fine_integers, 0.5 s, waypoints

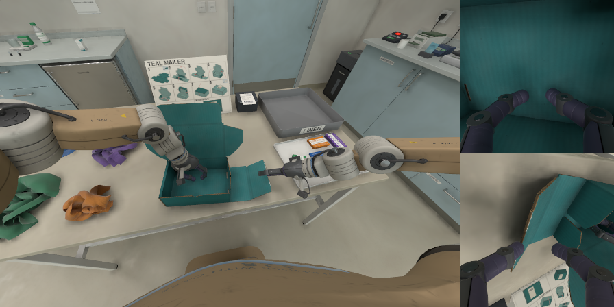R 374 -198 76, 41 58 -70, -20 81 55, 33, tips 0 -24 146, 0 25 147. L 435 60 23, 3 -22 -98, 8 97 -21, 20, tips 0 19 146, 0 -18 146. Base. Head -10 50. Camera 97 -16 560, 63 -11 -77, -17 -99 0
37412,-19756,7566,-891,25310,8351,3284,0,-2420,14574,0,2524,14672,43464,5984,2293,1216,30782,-3329,1975,0,1856,14609,0,-1779,14629,0,0,0,-1730,8744

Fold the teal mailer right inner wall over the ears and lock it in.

37321,-22016,6305,-920,25294,8432,3058,0,-2276,14560,0,2424,14672,43366,5918,2103,1211,30785,-3387,2064,0,1872,14654,0,-1830,14637,-17,-5,-1,-1725,8744
